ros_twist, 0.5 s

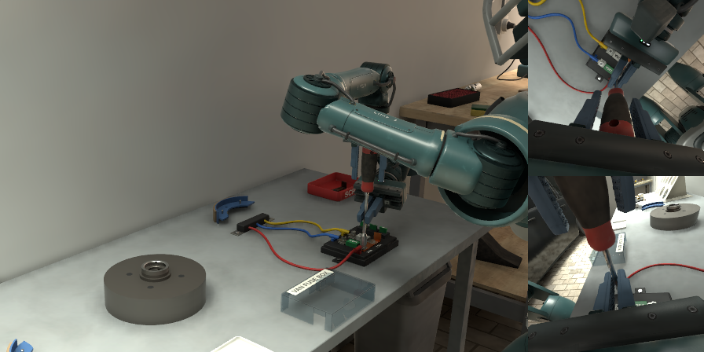R 376 46 102, -18 94 -30, 98 19 0, 7. L 377 43 197, 0 0 -100, -90 -43 0, 46. Base. Camera -339 1278 652, 60 -74 -31, -77 -64 2

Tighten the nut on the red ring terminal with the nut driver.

right_twist: {linear: {x: 0.000, y: 0.000, z: 0.000}, angular: {x: 0.00, y: 0.00, z: 0.00}}
right_gripper: {position: 0.008}
left_twist: {linear: {x: 0.000, y: 0.000, z: -0.001}, angular: {x: 0.01, y: -0.01, z: 2.22}}
left_gripper: {position: 0.046}
cmd_vel: {linear: {x: 0.000, y: 0.000}, angular: {z: 0.000}}
